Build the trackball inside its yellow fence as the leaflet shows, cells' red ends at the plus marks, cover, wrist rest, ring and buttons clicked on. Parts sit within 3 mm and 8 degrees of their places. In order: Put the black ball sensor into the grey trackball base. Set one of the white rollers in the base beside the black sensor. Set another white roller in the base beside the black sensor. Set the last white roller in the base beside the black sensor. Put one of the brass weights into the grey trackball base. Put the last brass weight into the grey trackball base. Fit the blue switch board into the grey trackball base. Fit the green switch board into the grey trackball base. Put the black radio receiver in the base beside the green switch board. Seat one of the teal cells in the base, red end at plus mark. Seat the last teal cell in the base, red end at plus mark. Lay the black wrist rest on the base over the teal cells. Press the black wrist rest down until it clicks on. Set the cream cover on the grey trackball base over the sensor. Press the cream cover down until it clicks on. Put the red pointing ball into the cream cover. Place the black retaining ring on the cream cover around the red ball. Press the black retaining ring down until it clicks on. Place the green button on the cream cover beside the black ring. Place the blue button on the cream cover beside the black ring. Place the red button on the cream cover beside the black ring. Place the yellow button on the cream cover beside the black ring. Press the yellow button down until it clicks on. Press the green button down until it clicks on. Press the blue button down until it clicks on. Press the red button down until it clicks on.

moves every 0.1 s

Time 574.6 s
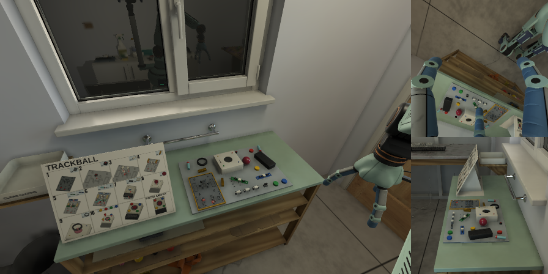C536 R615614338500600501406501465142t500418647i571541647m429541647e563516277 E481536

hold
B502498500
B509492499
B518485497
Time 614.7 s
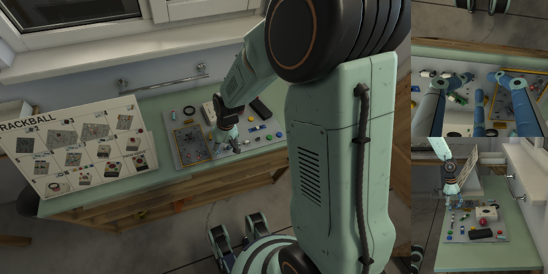C557 R520661346500600500402500519032t500476647i521512647m479512646e536525303 E483557

R507500509500553499500
R507501510501553500500
R507501509501550500500
R507501508500546500500
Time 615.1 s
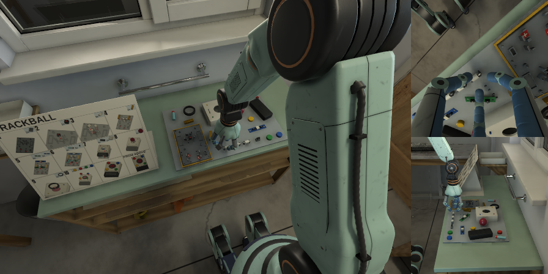C557 R523661350500600500443500582032t500476647i521512647m479512646e537526305 E483557

R505503506500534500500
R503504504500522500500
R501504502500510500500
R500503501
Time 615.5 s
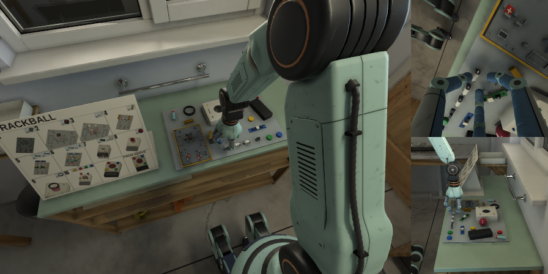C557 R524663352500600500469500595032t500476647i521512647m479512646e538527307 E483557

hold
R500500499500500500500
R500500499
hold
hold
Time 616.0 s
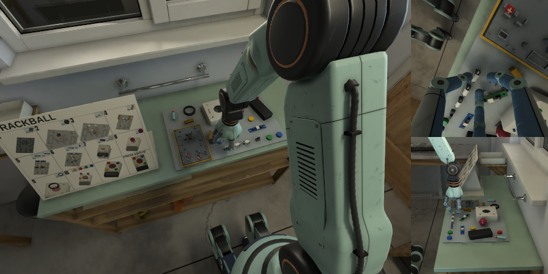C557 R524663352500600500469500595032t500476647i521512647m479512646e538527307 E483557

R501502501
R501504501
R501506500
R500508500
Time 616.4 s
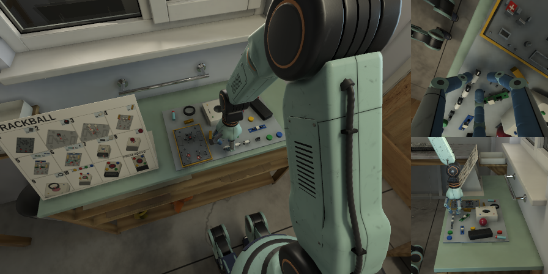C557 R524665352500600500469500595032t500476647i521512647m479512646e538528308 E483557

R500508500
R500506500
hold
hold
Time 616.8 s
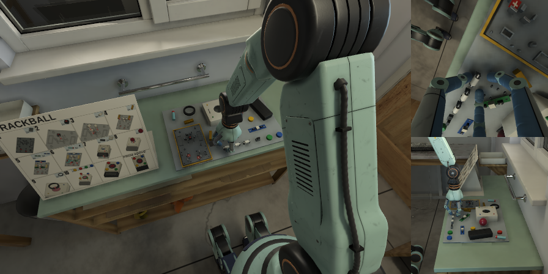C557 R524667352500600500469500595032t500476647i521512647m479512646e537530310 E483557

hold
Rt500506500i496497500m504498501
hold
Rt500501499i495497500m504498500
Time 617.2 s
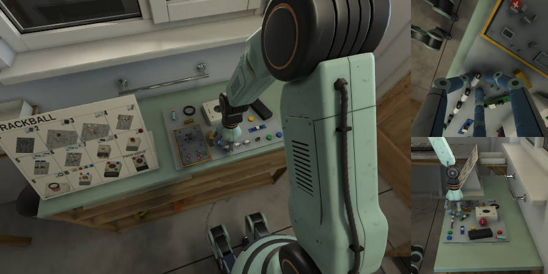C557 R524667352500600500469500595027t500479648i519510647m481511647e537530310 E483557

Rt500500499i495497500m506497500
Ri495498500m506497500
Ri495497500m505497500
Ri495497500m506497500
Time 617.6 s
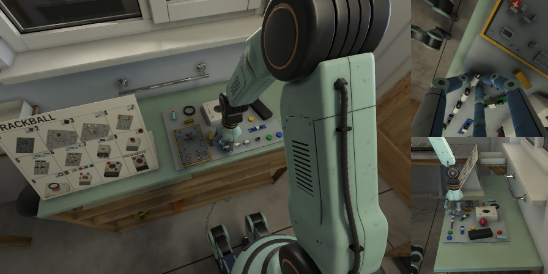C557 R524667352500600500469500595018t500478647i513507647m487507647e537530310 E483557

Ri495497500m506497500
Ri495497500m505497500
Ri495497499m506496499
Ri495497499m505497499
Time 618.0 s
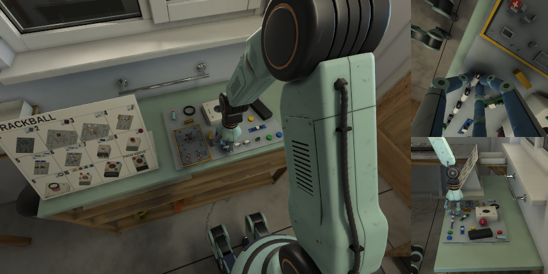C557 R524667352500600500469500595010t500478647i507504647m493504647e537530310 E483557

Rt500504499i497498498m504498498
Rt500506498i494497497m506497496
hold
Rt500506498i494497497
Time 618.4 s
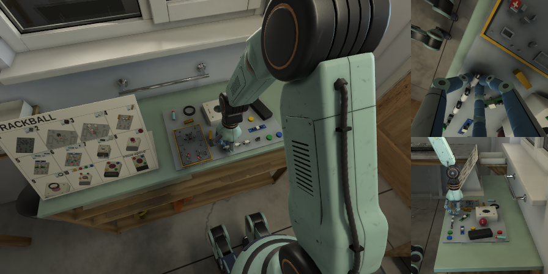C557 R524667352500600500469500595008t500479647i507503647m494503647e537530310 E483557

Rm506497497
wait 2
R500490500
R499480501500499500500
R492481502500494500500
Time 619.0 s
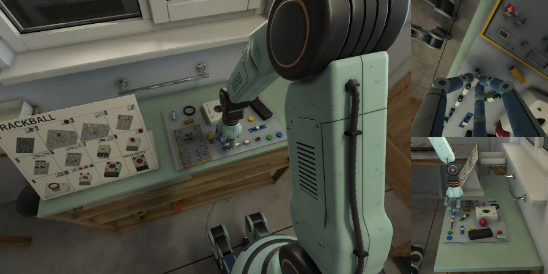C557 R524662352500600500467500594008t500479647i507503647m494503647e538527307 E483557

R482489504500488500500
R467494508500478500500
R453496511500469500500
R445497513500464500500
